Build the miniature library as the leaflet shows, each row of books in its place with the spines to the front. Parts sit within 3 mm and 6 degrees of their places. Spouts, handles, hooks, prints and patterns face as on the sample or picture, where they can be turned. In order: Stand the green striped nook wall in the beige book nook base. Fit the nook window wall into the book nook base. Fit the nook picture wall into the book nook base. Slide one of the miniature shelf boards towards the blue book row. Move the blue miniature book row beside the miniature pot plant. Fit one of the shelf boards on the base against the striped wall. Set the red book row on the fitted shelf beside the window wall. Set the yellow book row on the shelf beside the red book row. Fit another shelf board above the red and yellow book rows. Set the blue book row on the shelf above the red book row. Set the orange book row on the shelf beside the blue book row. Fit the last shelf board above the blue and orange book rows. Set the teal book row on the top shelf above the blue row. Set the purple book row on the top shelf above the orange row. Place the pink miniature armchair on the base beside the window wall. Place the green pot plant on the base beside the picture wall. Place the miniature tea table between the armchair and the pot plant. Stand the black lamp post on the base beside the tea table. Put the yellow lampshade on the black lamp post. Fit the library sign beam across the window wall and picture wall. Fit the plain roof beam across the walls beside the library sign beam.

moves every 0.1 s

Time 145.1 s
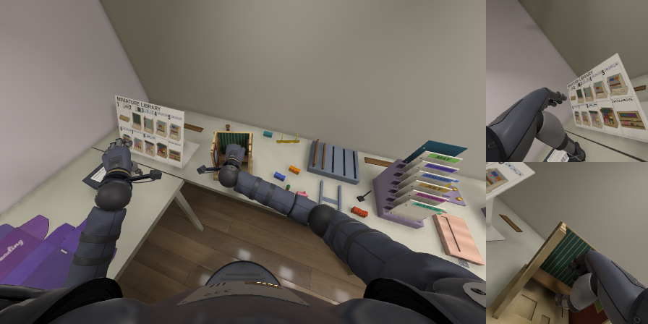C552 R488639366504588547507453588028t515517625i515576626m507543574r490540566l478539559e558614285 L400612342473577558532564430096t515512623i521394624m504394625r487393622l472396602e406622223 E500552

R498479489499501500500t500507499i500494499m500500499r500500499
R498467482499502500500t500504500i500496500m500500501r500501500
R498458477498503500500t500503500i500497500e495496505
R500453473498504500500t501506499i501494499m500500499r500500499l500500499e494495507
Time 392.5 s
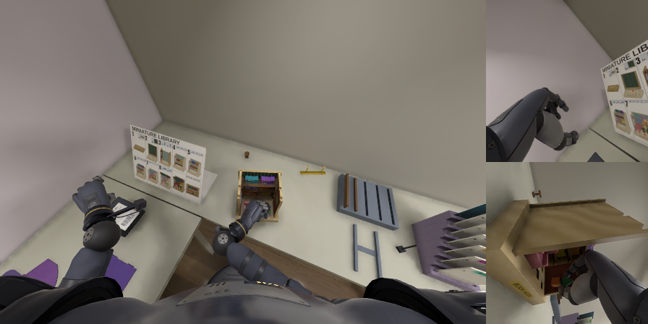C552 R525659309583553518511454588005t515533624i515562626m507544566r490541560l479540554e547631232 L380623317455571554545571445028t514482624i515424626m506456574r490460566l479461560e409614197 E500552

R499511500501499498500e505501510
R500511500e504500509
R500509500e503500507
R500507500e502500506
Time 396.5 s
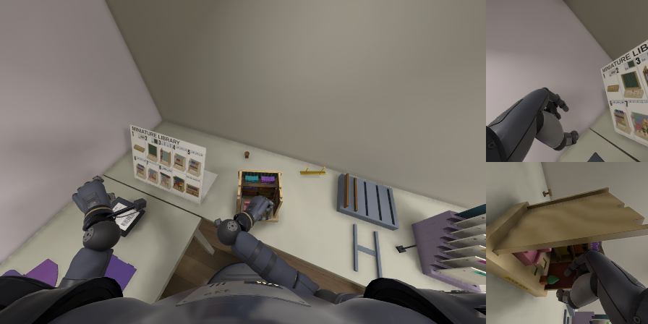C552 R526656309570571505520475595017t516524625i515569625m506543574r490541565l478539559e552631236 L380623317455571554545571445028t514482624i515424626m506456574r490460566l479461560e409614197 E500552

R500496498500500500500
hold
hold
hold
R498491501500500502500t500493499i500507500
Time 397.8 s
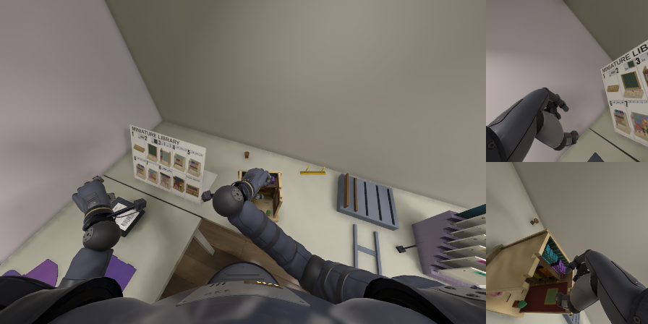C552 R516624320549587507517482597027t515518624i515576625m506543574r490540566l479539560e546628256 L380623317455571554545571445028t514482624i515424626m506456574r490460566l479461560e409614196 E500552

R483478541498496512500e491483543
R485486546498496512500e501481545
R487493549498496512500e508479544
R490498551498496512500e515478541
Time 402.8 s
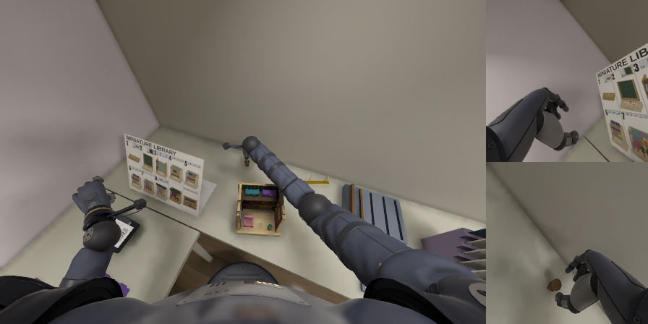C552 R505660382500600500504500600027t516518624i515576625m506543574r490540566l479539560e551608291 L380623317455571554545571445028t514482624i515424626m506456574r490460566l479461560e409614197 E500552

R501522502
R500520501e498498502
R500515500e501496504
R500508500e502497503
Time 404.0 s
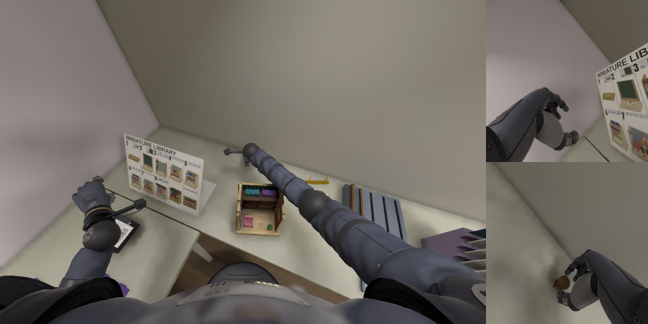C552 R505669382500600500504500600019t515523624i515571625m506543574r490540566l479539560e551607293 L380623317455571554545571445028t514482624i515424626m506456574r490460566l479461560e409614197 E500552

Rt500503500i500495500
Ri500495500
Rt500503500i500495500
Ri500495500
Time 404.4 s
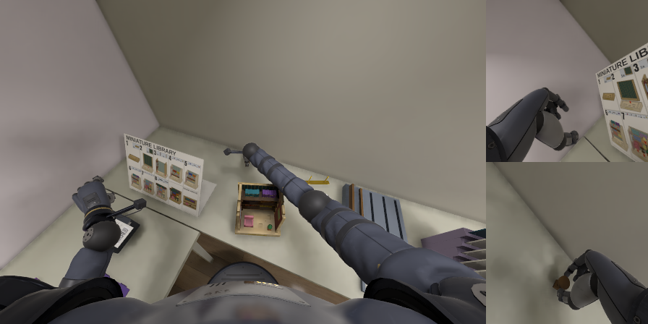C552 R505669382500600500504500600014t515526624i515566626m506543574r490540566l479539560e551607293 L380623317455571554545571445028t514482624i515424626m506456574r490460566l479461560e409614197 E500552

Rt500501500i500497499
Rt501504499i501495498m500500497r500500498l500500498
Rt501505499r500500497
Rt501507499i501495499m500500497l501500497
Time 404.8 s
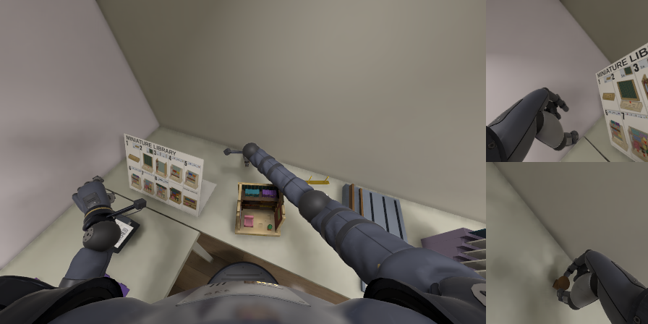C552 R505669382500600500504500600014t515525624i516565625m506543572r490540564l479539558e551607293 L380623317455571554545571445028t514482624i515424626m506456574r490460566l479461560e409614197 E500552

Rm500500497r500500497
Rt500506499m500500497r500500497l501500497
Ri500494499m500500497
R500499500
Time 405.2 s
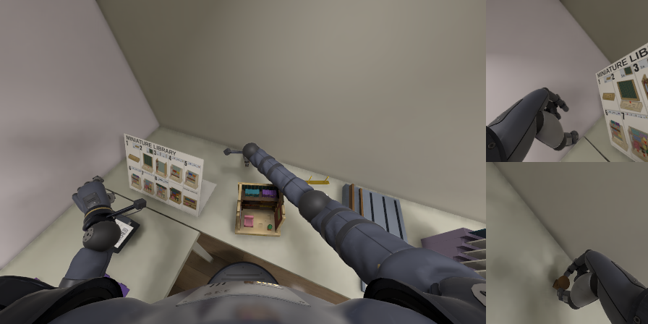C552 R505669382500600500504500600013t515526624i515565625m506543568r491540561l480539555e551607293 L380623317455571554545571445028t514482624i515424626m506456574r490460566l479461560e409614197 E500552

R500491500m500501498r499501499l500501499
R500482500501499499500
R500473499503496496500
R499468498505493493500r500501499l500501499
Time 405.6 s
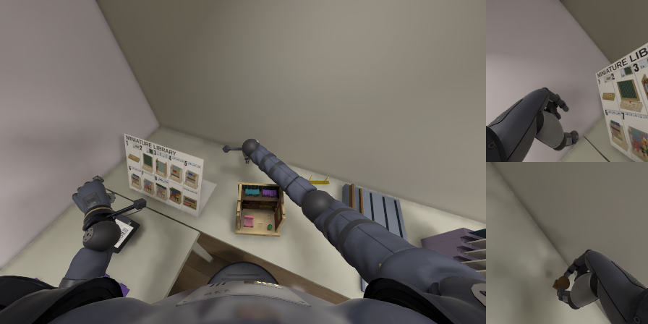C552 R505660382504600503500497600013t515526624i515565625m506544567r490540560l479540554e553607293 L380623317455571554545571445028t514482624i515424626m506456574r490460566l479461560e409614196 E500552

R498465498507490492500
R499466499508489491500
R499472499507491493500
R499479499506494495500
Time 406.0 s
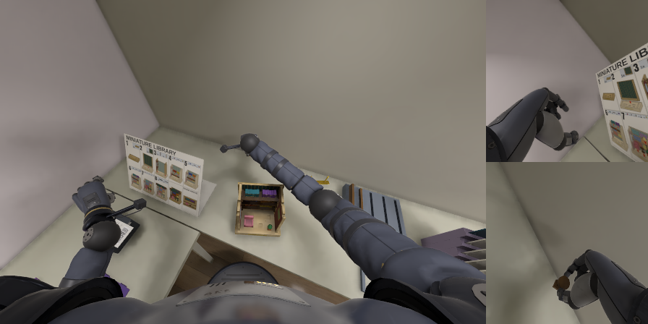C552 R505648382513598514486488598013t515526624i515565625m506544567r490541559l479541553e558607293 L380623317455571554545571445028t514482624i515424626m506456574r490460566l479461560e409614197 E500552

R500487499504496496500
R500493500502498498500
R500497500
hold
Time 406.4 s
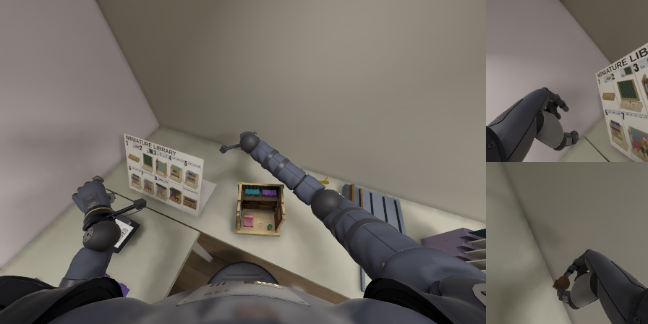C552 R505644382516597519482484597013t515526624i515565625m506544567r490541559l479541553e560606293 L380623317455571554545571445028t514482624i515424626m506456574r490460566l479461560e409614197 E500552

hold
hold
B496500496
B484500486
B468501473
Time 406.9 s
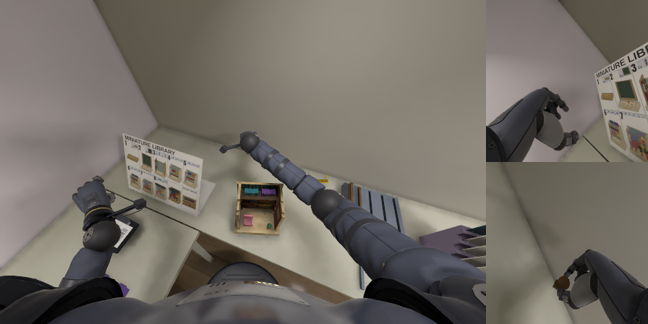C553 R505645382516597518482485597013t515526624i515565625m506544567r490541559l479541553e560606291 L380624316455571554545570445028t514482624i515424626m506456574r490460566l479461560e409614195 E500552

L501497496 B455502462
R502495494 B449502457
L502498497 B450502459
L500501501 B458501466
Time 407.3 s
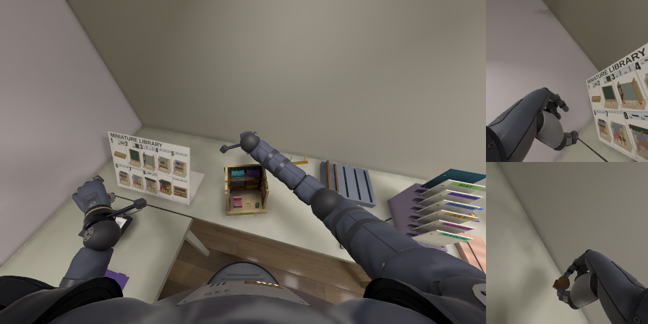C552 R505643383516597519482484597013t515526624i515565625m506544567r490541559l479541553e559607294 L380623318455571554545571446028t514482624i515424626m506456574r490460566l479461560e408614198 E500552

B472501478
B489500491
R499503504 L499502503
L499502503
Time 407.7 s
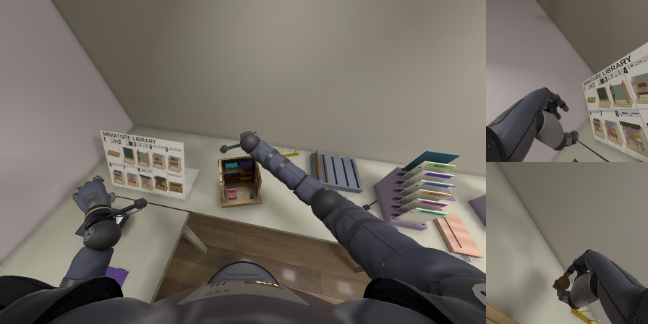C552 R505644383516597519482484597013t515526624i515565625m506544567r490541559l479541553e560607294 L380623317455571554545571446028t514482624i515424626m506456574r490460566l479461560e409614197 E500552

hold
hold
hold
hold
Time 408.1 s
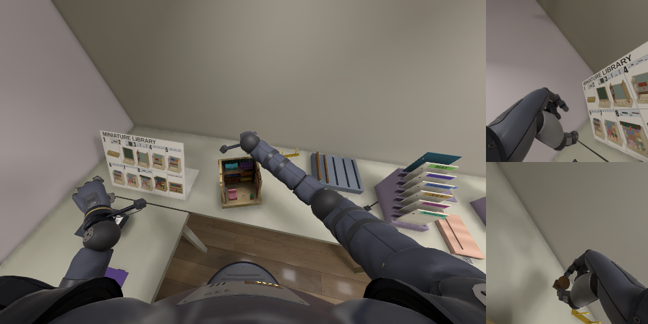C552 R505644383516597519482484597013t515526624i515565625m506544567r490541559l479541553e560606294 L380623317455571554545571446028t514482624i515424626m506456574r490460566l479461560e409614197 E500552

hold
hold
hold
R499490497
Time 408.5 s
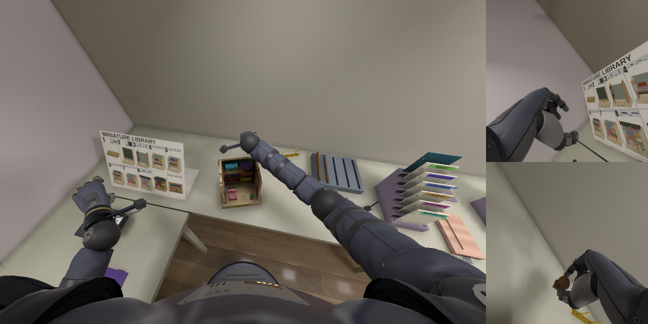C552 R505644382516597519482484597013t515526624i515565625m506544567r490541559l479541553e560606293 L380623317455571554545570445028t514482624i515424626m506456574r490460566l479461560e409614196 E500552

R498480495
R498468491t499505499
R497461486
R496456480
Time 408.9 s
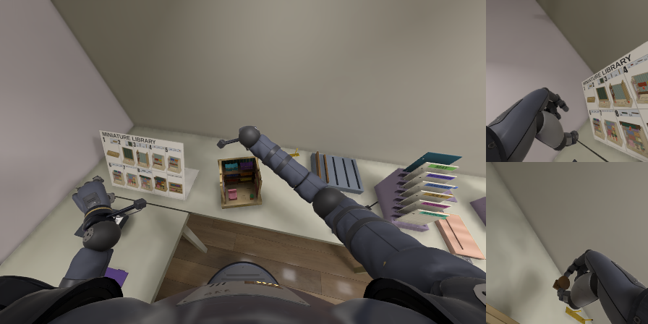C552 R504632378516597519482484597014t514526624i515565625m506544567r490541559l479541553e561605294 L380623317455571554545570445028t514482624i515424626m506456574r490460566l479461560e409614196 E500552

R495457473
R495463465e505499501
R495471459
R496481454
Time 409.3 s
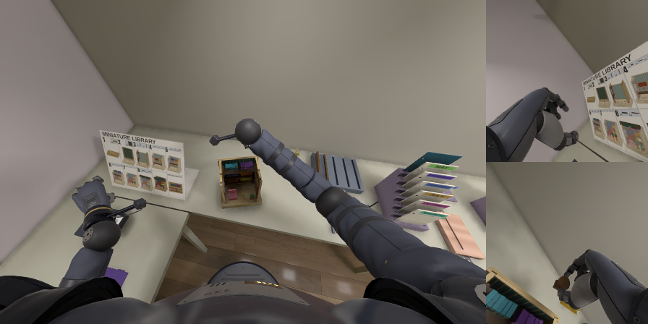C552 R502615364516597519482484597014t514526624i515565625m506544567r490541559l479541553e563605294 L380623317455571554545571445028t514482624i515424626m506456574r490460566l479461560e409614197 E500552

R496490451
R496502450
R496514452500500500500
R497528458e509518476
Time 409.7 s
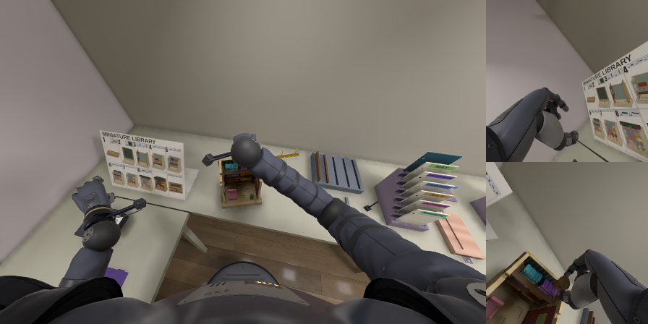C552 R500614346515597519482483597014t514526624i515565625m506544567r490541559l479541553e564612287 L380623317455571554545571445028t514482624i515424626m506456574r490460566l479461560e409614197 E500552

R498538466499500500500e512517474
R498545475e512517473
R498549482e511516474
R498550487e511513476
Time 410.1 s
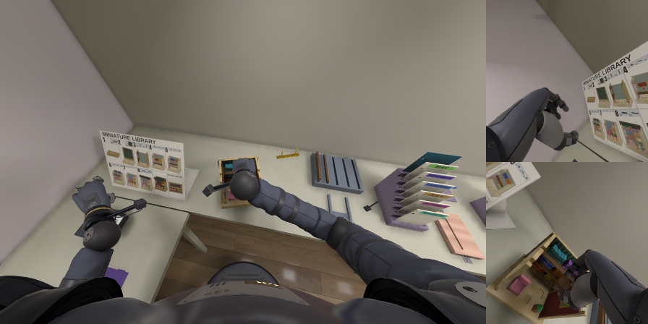C552 R499634332515597519482484597014t514526624i515565625m506544567r490541559l479541553e569619276 L380623317455571554545570445028t514482624i515424626m506456574r490460566l479461560e409614197 E500552

R499549491e510510479
R499542495e507507484
R500533498e505505489
R500521499
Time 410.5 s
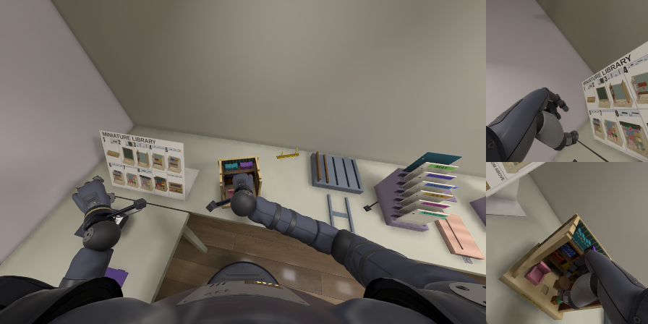C552 R499652329515597519482484597014t514526624i515565625m506544567r490541559l479541553e571622269 L380623317455571554545571445028t514482624i515424626m506456574r490460566l479461560e409614197 E500552

R500511499
R499504499500499501500
hold
hold
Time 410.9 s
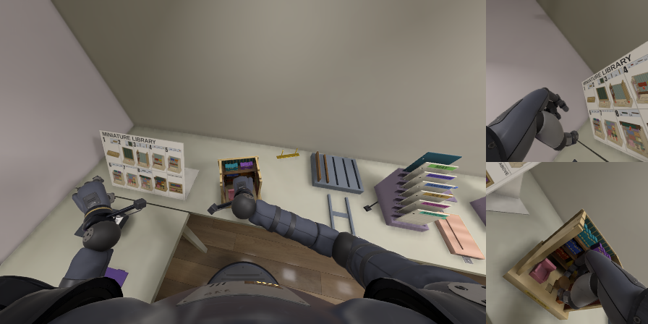C552 R499655329514597519481484597014t514526624i515565625m506544567r490541559l479541553e572622268 L380623317455571554545571445028t514482624i515424626m506456574r490460566l479461560e409614197 E500552

hold
R500504500501502500500t501506499
R500509500501503501500
R499511500501503501500
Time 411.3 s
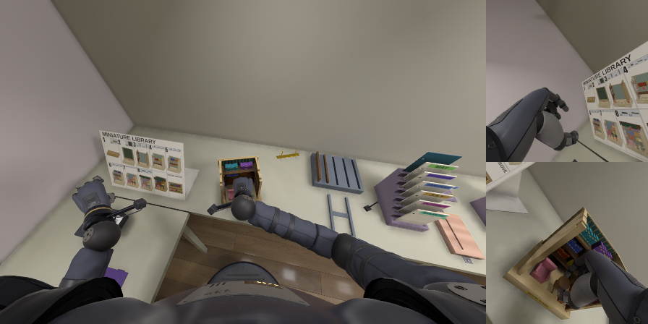C552 R499657329514597519483483597013t514526624i515565625m506544567r490541559l479541553e572623267 L380623317455571554545571445028t514482624i515424626m506456574r490460566l479461560e409614197 E500552

R500510500501503501500
R500508500
R500506500
R500504500
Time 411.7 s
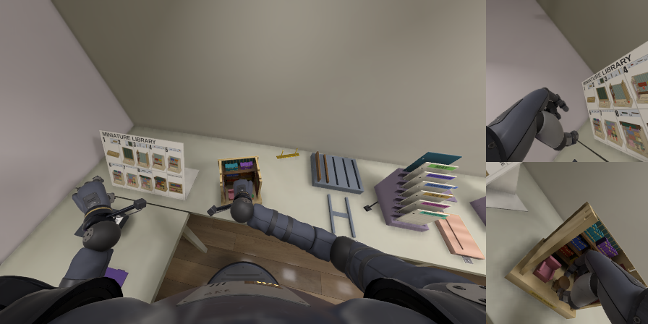C552 R498660329514597520486482597013t515526624i515565625m506544567r490541559l479541553e571624265 L380623317455571554545571445028t514482624i515424626m506456574r490460566l479461560e409614197 E500552

hold
R500500499
R499500498
R498500497
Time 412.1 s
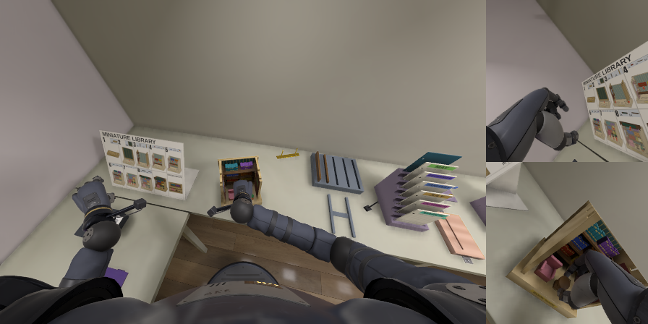C552 R498661329514597520486482597013t515526624i515565625m506544567r490541559l479541553e571624265 L380623317455571554545571445028t514482624i515424626m506456574r490460566l479461560e409614197 E500552

R498500498
R500500500497501503500
R502500503493501506500
R504501504491501507500
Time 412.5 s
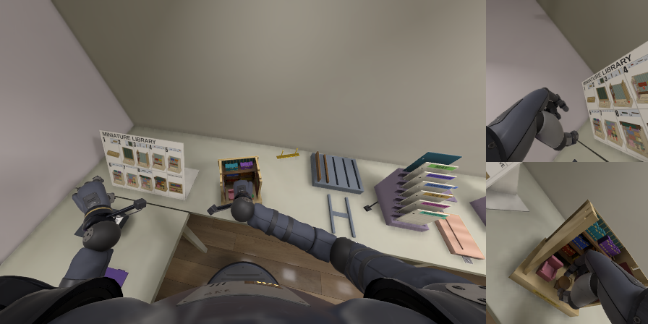C552 R498661328510598515488486598013t515526624i515565625m506544567r490541559l479541553e571624265 L380623317455571554545571445028t514482624i515424626m506456574r490460566l479461560e409614197 E500552

R504501504491500507500
R503501503491500507500
R503502503492500506500
R502503503495500504500
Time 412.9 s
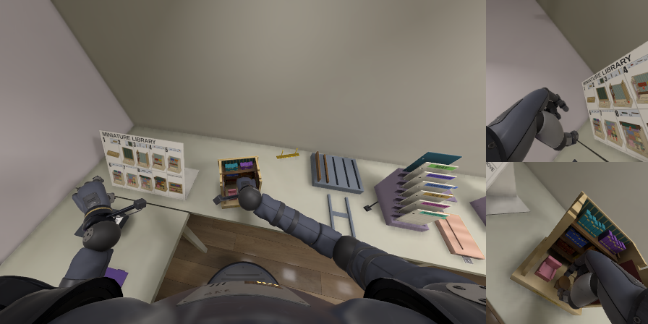C552 R499661330500600502489498599013t515527624i515565626m506544567r490541559l479541553e573623266 L380623317455571554545571445028t514482624i515424626m506456574r490460566l479461560e409614197 E500552

R502503502
R502502501
R501502501
hold
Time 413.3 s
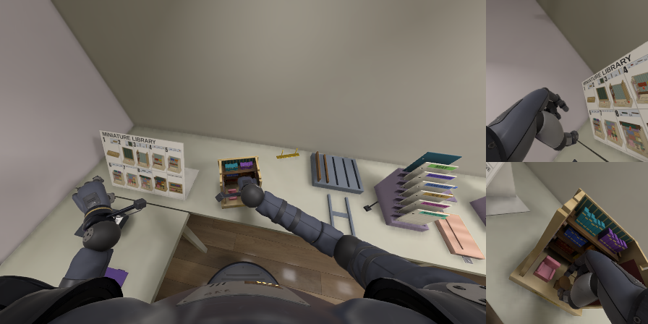C552 R500662331498600501489499599013t514527624i515565626m506544567r490541559l479541553e574623266 L380623317455571554545571445028t514482624i515424626m506456574r490460566l479461560e409614197 E500552

hold
R500500500
hold
Rt501504499i501496499
Rt500501500i500499500
Rt500499500i500501500
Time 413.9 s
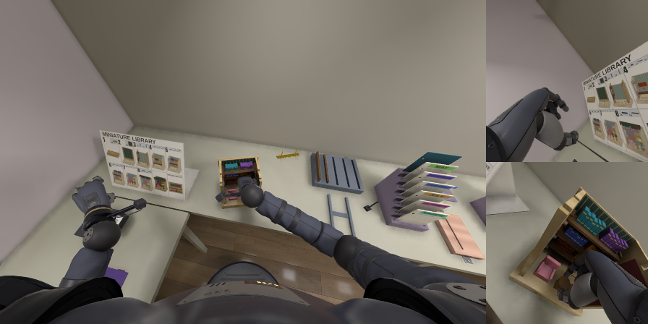C552 R500662330499600501489499599014t515526624i515566626m506544567r490541559l479541553e574623266 L380623317455571554545571445028t514482624i515424626m506456574r490460566l479461560e409614197 E500552

Rt500498500i500502500
Rt500497500i500503500
Rt500496500i500504500
Rt500495500i500507500m500499503r500500502l500499502
